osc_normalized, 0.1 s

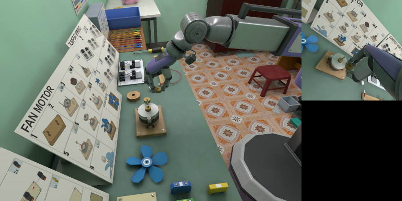R 772 12 150, -1 -1 -100, 99 -12 0, 17, tips 15 30 122, 24 63 123, 7 62 122, -8 28 64, -17 31 56. Base. Camera 816 528 538, -2 -76 -65, -99 9 -7

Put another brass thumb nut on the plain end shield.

[0.073, 0.108, -0.015, 0.001, 0.004, 0.062, 0.95, 0.000, 0.000, 0.000, 0.000, 0.000, 0.000, 0.000, 0.000, 0.000, 0.000, 0.000, 0.000, 0.000, 0.000, 0.000, 0.000, 0.000, 0.000]
